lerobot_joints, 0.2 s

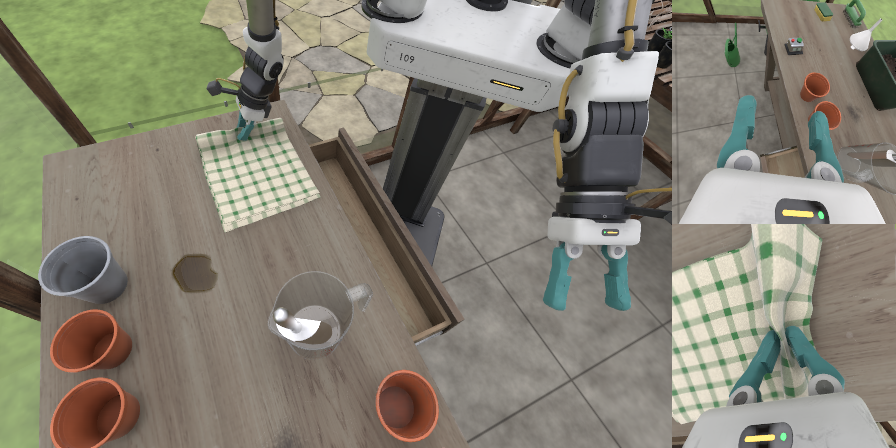R joints 35 57 -15 125 -23 -28 -153, 294 -455 918, 30 -30 -90, -70 -72 0, 4. L joints -47 37 -47 116 -153 11 -170, 574 202 1163, 75 31 -58, 37 -93 -1, 59. Torso joints 830. Camera 801 -39 1511, -50 -15 -85, -36 93 5
{"right_j1.pos": 34.5, "right_j2.pos": 56.6, "right_j3.pos": -15.1, "right_j4.pos": 124.8, "right_j5.pos": -23.2, "right_j6.pos": -28.3, "right_j7.pos": -152.8, "right_grip.pos": 6, "left_j1.pos": -46.6, "left_j2.pos": 36.7, "left_j3.pos": -47.4, "left_j4.pos": 116.5, "left_j5.pos": -153.1, "left_j6.pos": 10.8, "left_j7.pos": -169.7, "left_grip.pos": 82, "t1.pos": 829.7}

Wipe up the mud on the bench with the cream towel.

{"right_j1.pos": 33.2, "right_j2.pos": 44.9, "right_j3.pos": -14.6, "right_j4.pos": 128.7, "right_j5.pos": -27.4, "right_j6.pos": -20.4, "right_j7.pos": -149.7, "right_grip.pos": 3, "left_j1.pos": -46.7, "left_j2.pos": 36.5, "left_j3.pos": -47.5, "left_j4.pos": 116.6, "left_j5.pos": -153.1, "left_j6.pos": 10.8, "left_j7.pos": -169.8, "left_grip.pos": 82, "t1.pos": 829.1}
